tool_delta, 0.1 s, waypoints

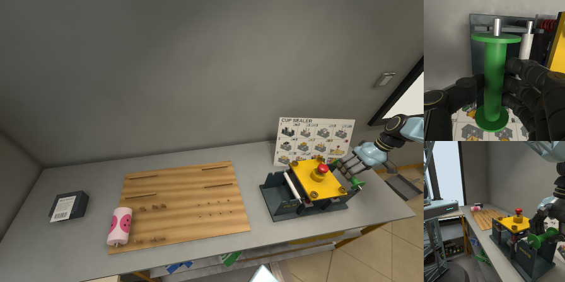R 643 698 474, -20 98 -2, -97 -20 -16, 24, tips 0 -25 176, 30 21 178, 0 22 178, -30 22 178. Base. Head 46 46. Camera 897, 0 72 70, 100 0 0

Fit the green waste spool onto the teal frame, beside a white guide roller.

R500501503499501500485t500508497i500495499m500497499r500495498 B500500501 E499500
